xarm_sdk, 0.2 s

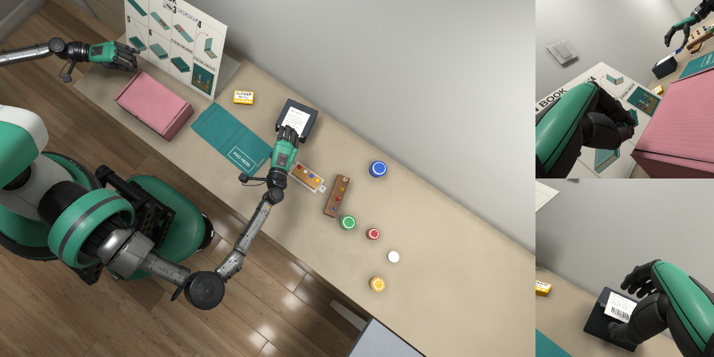R 579 -393 113, 61 39 -69, 71 12 69, 54, tips 15 12 125, 21 81 125, 4 82 125, -13 82 121, -27 84 109. L 484 169 127, 34 -51 -79, -45 64 -62, 0, tips 15 -41 124, 21 -51 126, 4 -49 125, -13 -51 121, -28 -90 109. Base. Camera 243 -583 1162, 18 13 -97, 58 -81 0
right.set_servo_cartesian([578.7, -393.1, 113.1, 135.0, -11.7, 111.4])
right.set_gripper_position(479)
right.move_thumb(14.8, 12.2, 124.6)
right.move_index(20.5, 80.8, 125.5)
right.move_middle(4.3, 81.7, 125.4)
right.move_ring(-12.6, 81.8, 121.5)
right.move_little(-27.2, 83.9, 109.0)
left.set_servo_cartesian([484.2, 168.6, 126.7, -142.0, -0.7, -145.3])
left.set_gripper_position(0)
left.move_thumb(14.6, -41.1, 124.0)
left.move_index(21.2, -50.9, 125.7)
left.move_middle(3.9, -49.5, 124.6)
left.move_ring(-12.5, -51.1, 121.1)
left.move_little(-28.1, -90.5, 108.8)
base.move(0.0, 0.0, 0.0)

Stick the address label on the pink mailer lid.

right.set_servo_cartesian([578.2, -423.2, 106.8, 134.4, -11.4, 111.5])
right.set_gripper_position(476)
right.move_thumb(14.8, 12.3, 123.9)
right.move_index(20.5, 80.6, 125.5)
right.move_middle(4.3, 81.4, 125.9)
right.move_ring(-12.6, 82.3, 121.4)
right.move_little(-27.9, 84.7, 109.0)
left.set_servo_cartesian([481.8, 166.7, 130.2, -141.6, 0.3, -145.8])
left.move_thumb(15.8, -44.2, 122.8)
left.move_index(21.1, -48.3, 123.9)
left.move_middle(4.0, -49.5, 124.0)
left.move_ring(-12.6, -51.1, 121.2)
left.move_little(-27.6, -90.6, 108.9)
base.move(0.2, -0.1, 0.0)
